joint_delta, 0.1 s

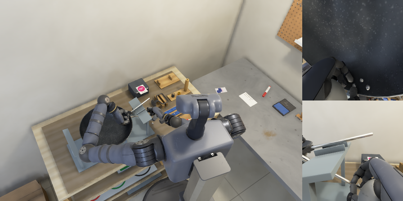R joints 15 20 -55 109 -19 -39 86, 485 76 108, 32 67 -68, 92 -4 40, 0, tips 17 41 105, 19 56 107, 7 45 63, -11 43 56, -22 42 51. L joints 44 52 -42 98 103 -99 164, 458 195 182, 10 -87 -48, 69 -29 67, 4, tips 18 -33 106, 18 -60 107, 6 -44 74, -10 -40 66, -21 -39 60. Torso joints 729. Base. Camera -417 386 1478, 58 -22 -78, -33 -94 2

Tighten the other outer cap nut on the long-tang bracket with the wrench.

R395435567468274588556500t503522485i509470466r501499500l500500500 L500498499501498502502501t500501500m500500500r500500500l500500500 B500500500
